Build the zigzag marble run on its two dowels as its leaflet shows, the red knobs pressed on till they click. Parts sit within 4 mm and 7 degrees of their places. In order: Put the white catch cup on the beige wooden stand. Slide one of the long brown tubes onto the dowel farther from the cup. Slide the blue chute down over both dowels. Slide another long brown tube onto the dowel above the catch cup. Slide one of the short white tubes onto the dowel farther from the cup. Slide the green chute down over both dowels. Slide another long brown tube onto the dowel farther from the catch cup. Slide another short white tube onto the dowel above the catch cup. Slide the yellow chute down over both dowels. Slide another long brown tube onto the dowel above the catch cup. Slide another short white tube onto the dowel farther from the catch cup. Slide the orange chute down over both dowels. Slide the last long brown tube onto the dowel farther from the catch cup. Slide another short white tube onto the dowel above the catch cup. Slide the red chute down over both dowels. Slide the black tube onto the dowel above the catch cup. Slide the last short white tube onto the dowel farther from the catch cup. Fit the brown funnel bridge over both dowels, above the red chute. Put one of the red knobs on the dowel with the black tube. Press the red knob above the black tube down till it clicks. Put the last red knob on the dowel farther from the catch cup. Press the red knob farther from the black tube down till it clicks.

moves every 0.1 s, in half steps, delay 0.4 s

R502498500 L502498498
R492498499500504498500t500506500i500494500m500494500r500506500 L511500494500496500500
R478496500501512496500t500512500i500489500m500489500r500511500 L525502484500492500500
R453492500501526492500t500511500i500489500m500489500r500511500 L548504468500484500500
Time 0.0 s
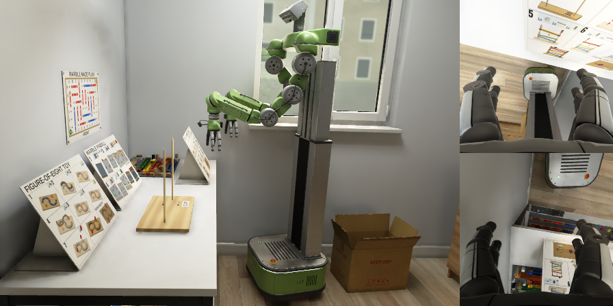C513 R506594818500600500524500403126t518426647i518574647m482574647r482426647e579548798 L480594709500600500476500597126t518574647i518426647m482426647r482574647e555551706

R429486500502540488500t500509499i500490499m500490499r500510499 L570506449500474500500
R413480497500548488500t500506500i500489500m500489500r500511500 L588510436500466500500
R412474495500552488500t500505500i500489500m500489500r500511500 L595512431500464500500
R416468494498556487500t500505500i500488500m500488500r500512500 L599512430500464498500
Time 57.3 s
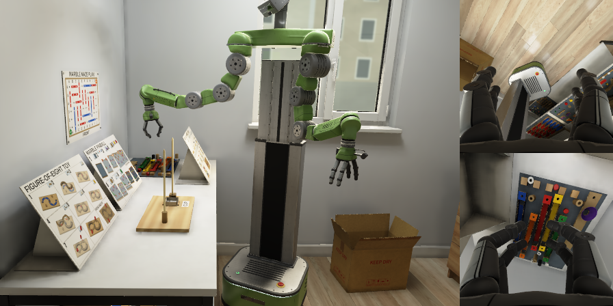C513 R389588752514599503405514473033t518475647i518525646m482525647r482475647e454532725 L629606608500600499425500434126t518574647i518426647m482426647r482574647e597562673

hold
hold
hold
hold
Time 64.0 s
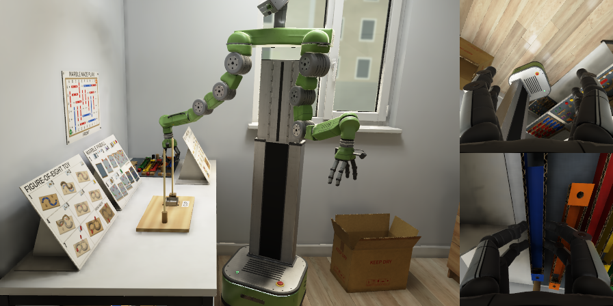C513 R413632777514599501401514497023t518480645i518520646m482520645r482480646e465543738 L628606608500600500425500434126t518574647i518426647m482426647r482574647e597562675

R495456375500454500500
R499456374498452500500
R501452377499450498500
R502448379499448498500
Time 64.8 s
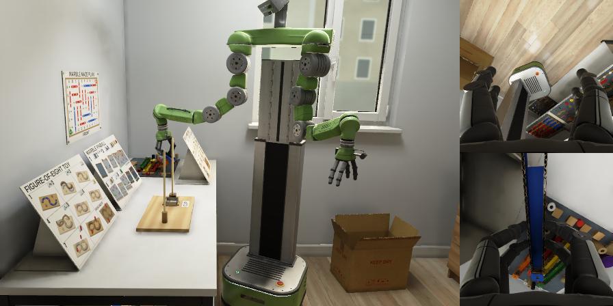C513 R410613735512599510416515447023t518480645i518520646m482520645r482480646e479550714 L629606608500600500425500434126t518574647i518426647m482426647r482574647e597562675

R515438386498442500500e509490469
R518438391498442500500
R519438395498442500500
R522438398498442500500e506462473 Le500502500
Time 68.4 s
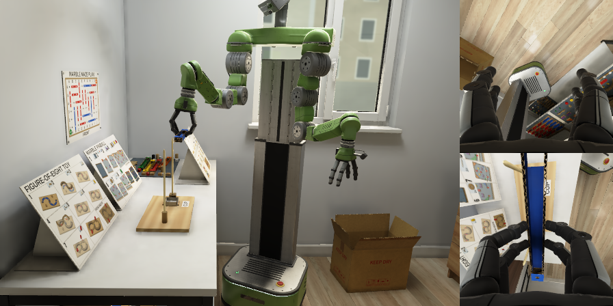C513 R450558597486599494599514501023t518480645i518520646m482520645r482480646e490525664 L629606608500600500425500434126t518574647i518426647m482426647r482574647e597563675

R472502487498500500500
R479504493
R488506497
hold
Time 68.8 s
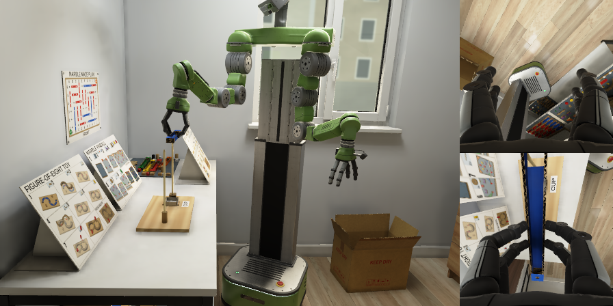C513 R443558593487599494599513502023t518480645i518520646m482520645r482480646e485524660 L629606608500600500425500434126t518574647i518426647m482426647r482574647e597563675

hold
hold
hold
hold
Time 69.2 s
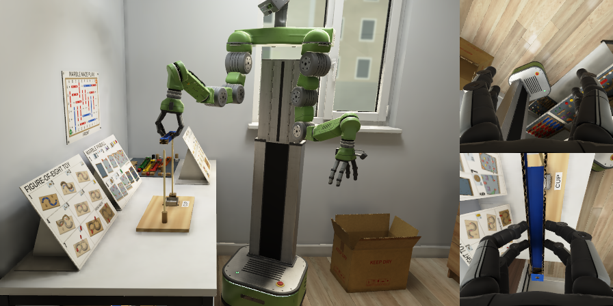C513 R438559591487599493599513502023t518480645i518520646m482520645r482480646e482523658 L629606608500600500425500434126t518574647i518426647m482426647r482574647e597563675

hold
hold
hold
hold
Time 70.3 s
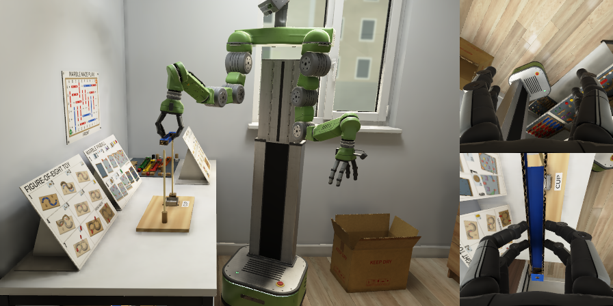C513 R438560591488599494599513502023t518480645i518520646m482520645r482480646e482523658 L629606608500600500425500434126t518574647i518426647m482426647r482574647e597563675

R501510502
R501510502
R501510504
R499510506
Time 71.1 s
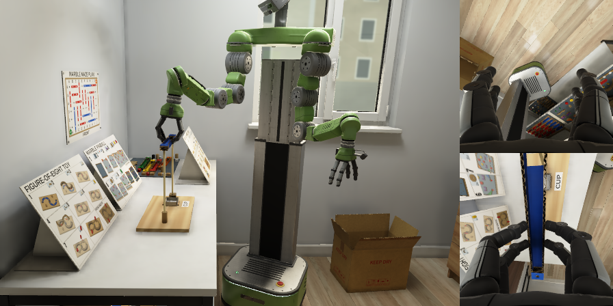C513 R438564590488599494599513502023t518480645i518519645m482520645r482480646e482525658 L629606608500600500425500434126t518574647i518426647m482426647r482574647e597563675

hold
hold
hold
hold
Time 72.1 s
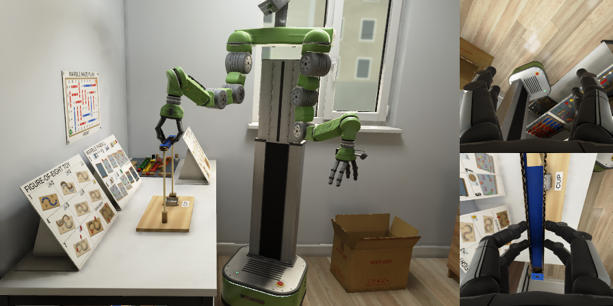C513 R438565590488599494599513502023t518480646i518519645m482519646r482480646e482525658 L629606608500600500425500434126t518574647i518426647m482426647r482574647e597563675

R499510506
R499508506
R499508506
hold
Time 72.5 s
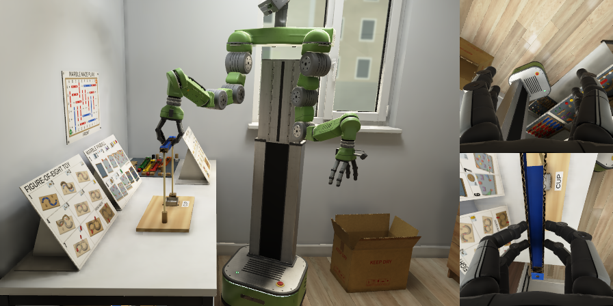C513 R438566590488599494599513502023t518480646i518519645m482519646r482480646e483526659 L629606608500600500425500434126t518574647i518426647m482426647r482574647e597563675

hold
hold
R501514506
R501532506
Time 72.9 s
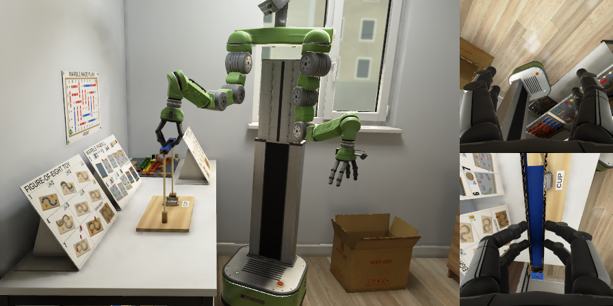C513 R438568590487599493599513503023t518480645i518520645m482519646r482480646e483527659 L629606608500600500425500434126t518574647i518426647m482426647r482574647e597563675

R499556506
R499576506
R499590506
R501596506
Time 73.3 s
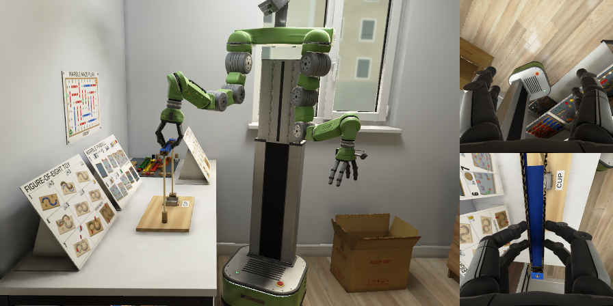C513 R438570590487599493599513503023t518480645i518519645m482519646r482480646e483528659 L629606608500600500425500434126t518574647i518426647m482426647r482574647e597563675

R501598506500502500500
R501598506
R499598506
R499596506
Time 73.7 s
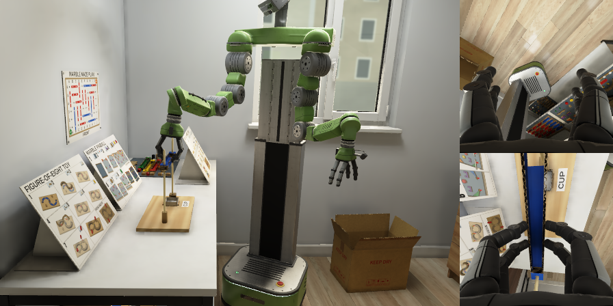C513 R438586590487599493599513503023t518480645i518520645m482519646r482480646e484534661 L629606608500600500425500434126t518574647i518426647m482426647r482574647e597563675

R501594504
R501590506
R501576506
R501558506
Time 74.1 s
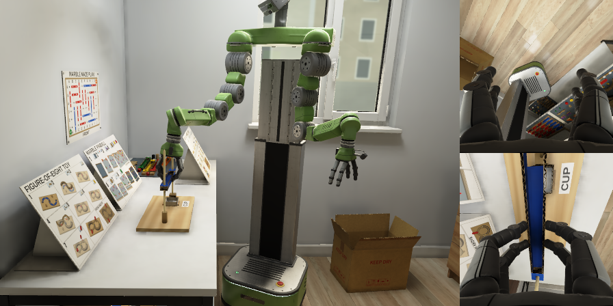C513 R438607590488599494599512502023t518480646i518520645m482520646r482480646e484539661 L629606608500600500425500434126t518574647i518426647m482426647r482574647e597563675

R501536506
R501520506
hold
hold
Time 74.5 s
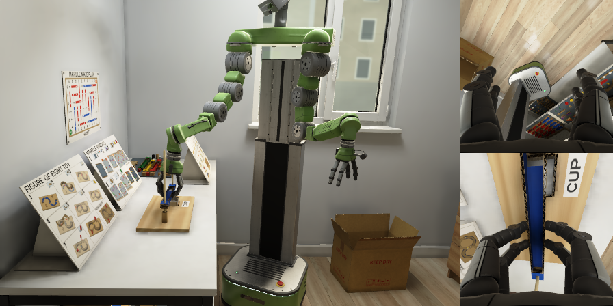C513 R438624590488599494599512502023t518480645i518519645m482520646r482480646e483541660 L629606608500600500425500434126t518574647i518426647m482426647r482574647e597563675

hold
Rt500489500i500511500m500511500r500489500
Rt500484499i500510499m500510499r500490499
Rt500481499i500510499m500510499r500490499
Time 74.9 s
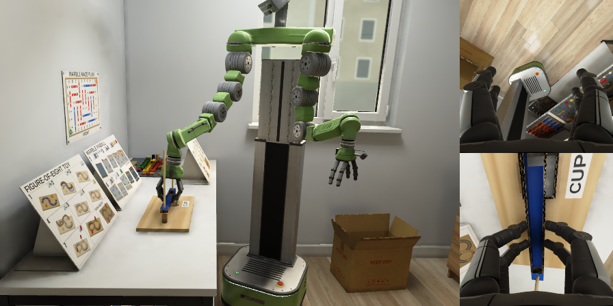C513 R438627590487599493599513502023t518480646i518520645m482520646r482480646e482541658 L629606608500600500425500434126t518574647i518426647m482426647r482574647e597563675

Rt500493500i500508500m500508500r500492500
Rt500504501i500502501m500502501r500498501
Rt500509502i500499502m500499502r500502502
Ri500497502m500497501r500503501
hold
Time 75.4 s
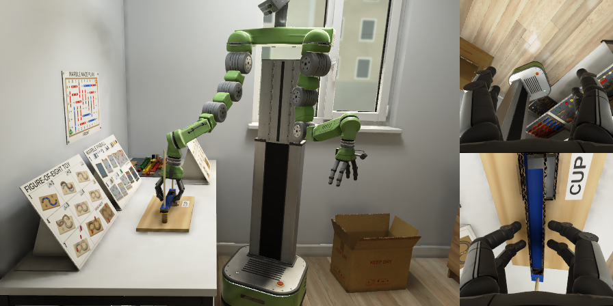C513 R438628591487599494599513502046t518466645i518528644m482528645r482472645e482541659 L629606608500600500425500434126t518574647i518426647m482426647r482574647e597563675

hold
Rr500501500
hold
hold
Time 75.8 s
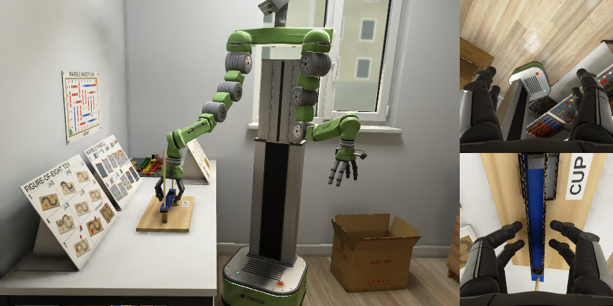C513 R438628591487599493599513502043t518471646i518530646m482529646r482471647e482541659 L629606608500600500425500434126t518574647i518426647m482426647r482574647e597563675

R500488500t500502500i500497500m500498500r500503500
R500474498500502500500t500508498i500488497m500489498r500511497
R492454500500516498500t500502499i500497499m500497499r500503499
R483440504500532498500t500499500i500502500m500501500r500499500
R469428509502554499500t500497501m500504501
R459422517505570497500i500503501r500497501
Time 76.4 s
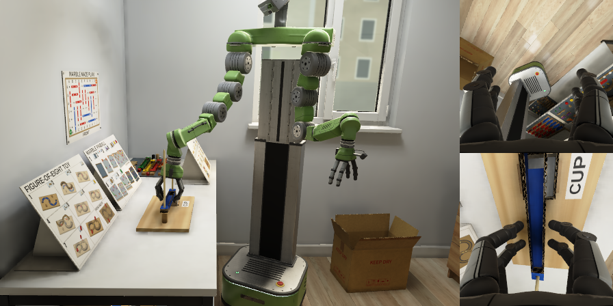C513 R438626591487599493599513502038t518473647i518527647m482527646r482473646e483541659 L629606608500600500425500434126t518574647i518426647m482426647r482574647e597563675

R453418526505578495500m500501501
R452422536506582493500
R450426548506582491500
R450428556507582489500
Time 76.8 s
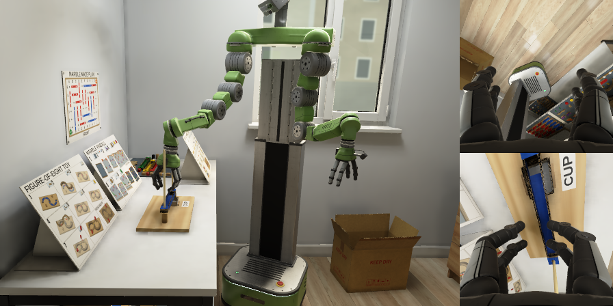C513 R433613592487599498596512473035t518474646i518525646m482525646r482475646e481538659 L629606608500600500425500434126t518574647i518426647m482426647r482574647e597563675

R451432567507582487500e449452508
R449434574506582485500
R449438583504582482500
R450440589503582480500
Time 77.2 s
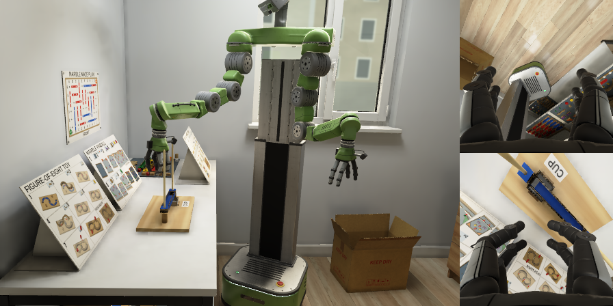C513 R423598600494600507566509425036t518474646i518526646m482526647r482474646e474529657 L629606608500600500425500434126t518574647i518426647m482426647r482574647e597563675

R451444593499580479500e449464551
R452448599496580481500e455480561
R453452604494580480500e461480569 Le500498500
R454452606491578479500e465482576
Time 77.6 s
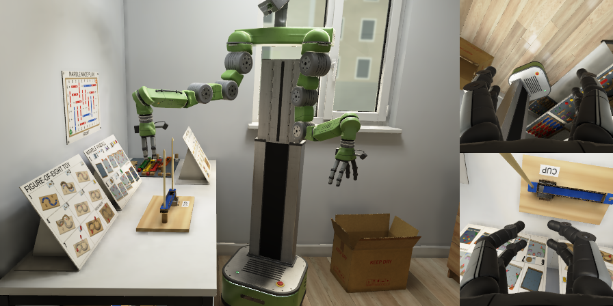C513 R413584615510599509513507401036t518474646i518526646m482526647r482474646e464519662 L629606608500600500425500434126t518574647i518426647m482426647r482574647e597563675

R456456607486576480500e475490580 Le500502500
R458460607485574484500e482496582 Le500504500
R459462610483574486500e492496584 Le500506498
R459462610480574487500e500504584
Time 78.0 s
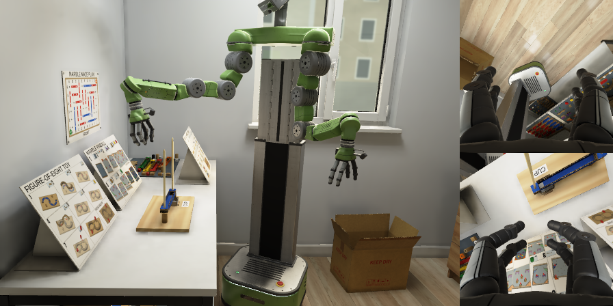C513 R403574635525597494457506410036t518474646i518526646m482526647r482474646e455514674 L629606608500600500425500434126t518574647i518426647m482426647r482574647e596562675

R461464610478572491500e510512580
R462466608479570493500
R464470609478570497500
R464470609478572499500
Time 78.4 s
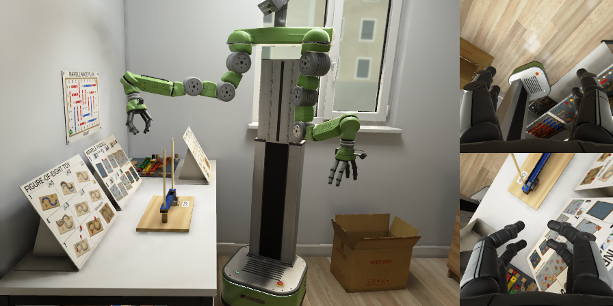C513 R393565657525591468417504445036t518474646i518526646m482526647r482474646e452513692 L629606608500600500425500434126t518574647i518426647m482426647r482574647e597563675

R466472607477572503500
R466472607478570507500
R466474607479570509500
R466474607481570512500
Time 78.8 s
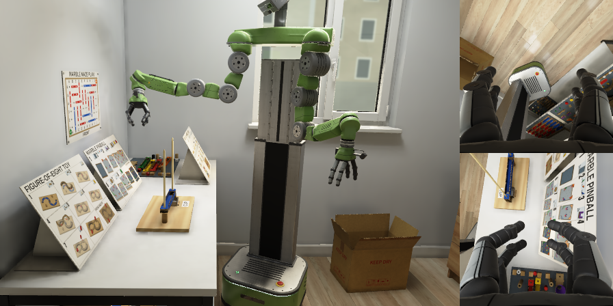C513 R384559679506583445400502494036t518474646i518526646m482526647r482474646e456515709 L629606608500600500425500434126t518574647i518426647m482426647r482574647e597563675

R467476605483570512500e548536522
R467478603486572515500e548536514
R468478599488570516500e544534504 Le500502498
R470480592492564517500
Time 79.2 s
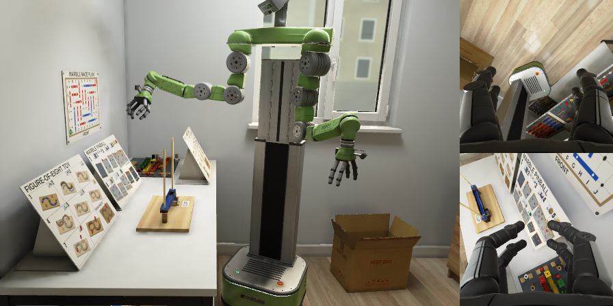C513 R375553702471573438410501544036t518474646i518526646m482526647r482474646e465519719 L629606608500600500425500434126t518574647i518426647m482426647r482574647e597563675

R477484569495548513500
R485490544498532510500
R493496521501518506500
R499500504501506502500
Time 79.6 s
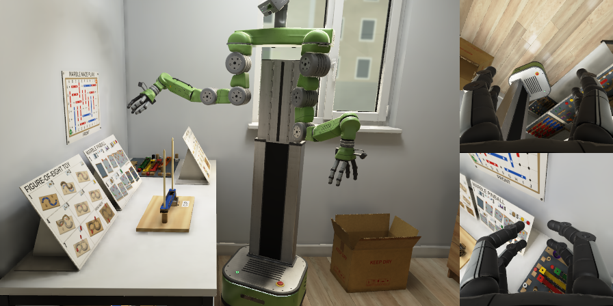C513 R367547724436562455443501582036t518474646i518526646m482526647r482474646e475526723 L629606608500600500425500434126t518574647i518426647m482426647r482574647e597564675

hold
hold
hold
R502498500
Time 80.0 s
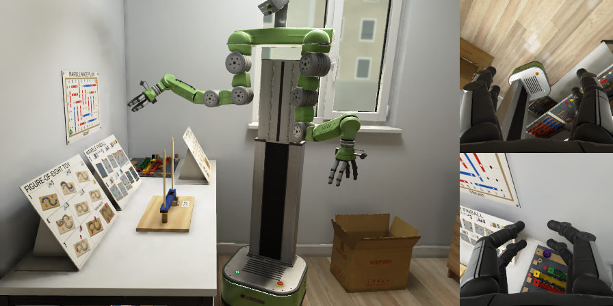C513 R363546733425557468461500592036t518474646i518526647m482526647r482474646e479529722 L629606608500600500425500434126t518574647i518426647m482426647r482574647e597564675

B500501496
B501503482
B503507464
B504510448
B505512440
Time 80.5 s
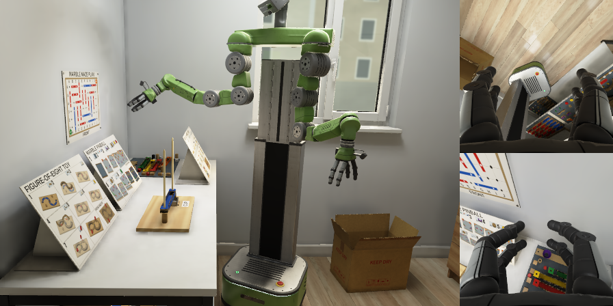C513 R363546733425557468461500592036t518474646i518526647m482526647r482474646e479529722 L629606608500600500425500434126t518574647i518426647m482426647r482574647e597564675

B505512438
B504511443
B503509454
B502505471
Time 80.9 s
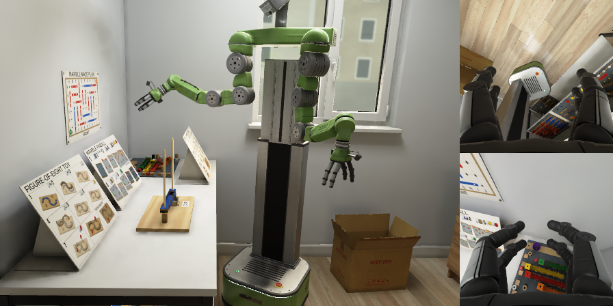C513 R370546753421557477472500596036t518474646i518526647m482526647r482474646e483529728 L619606599500600500418500443126t518574647i518426647m482426647r482574647e596564670

B502502486
B503501485
B505502469
B508504451
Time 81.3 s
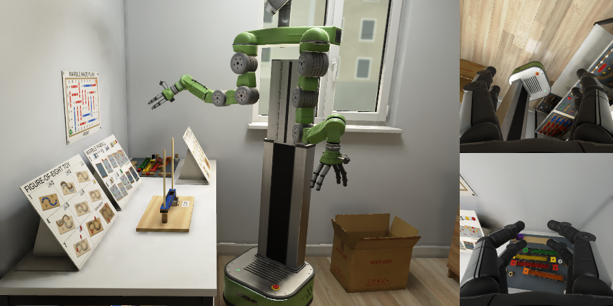C513 R383546778419557489486500599036t518474646i518526647m482526647r482474646e491529738 L606606588500600500410500456126t518574647i518426647m482426647r482574647e593564662

B510505441
B510505438
B509504442
B508504453
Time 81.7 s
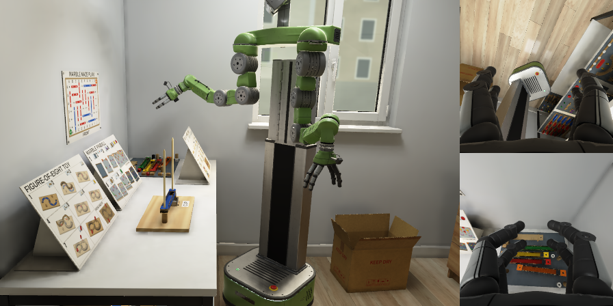C513 R388546790418557495494500600036t518474646i518526647m482526647r482474646e493529741 L597606585500600500407500463126t518574647i518426647m482426647r482574647e590564659

B505503470
hold
hold
R504498501
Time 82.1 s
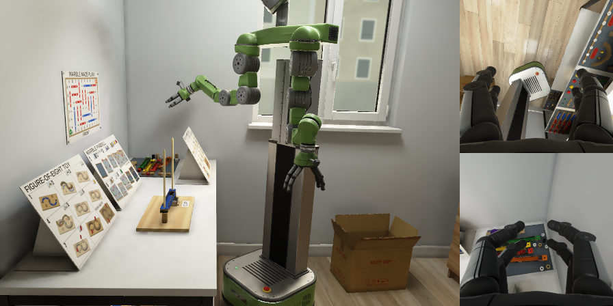C513 R406546815419557509511500599036t518474646i518526647m482526647r482474646e500529749 L576606576500600500402500479126t518574647i518426647m482426647r482574647e582564651

hold
hold
hold
R501500497 L501502497
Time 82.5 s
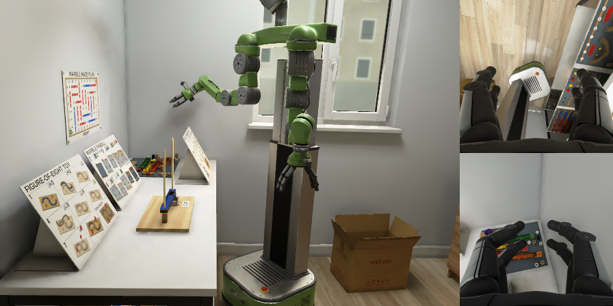C513 R409546820419557512514500599036t518474646i518526647m482526647r482474646e503529751 L571606576500600500402500483126t518574647i518426647m482426647r482574647e579564649

R502508499e500510500 L502510499e500510500
R502520499e500524500 L502522499e500524500
R502534499e500536500 L502536499e500538500
R502546499e500544500 L502548499e501544502
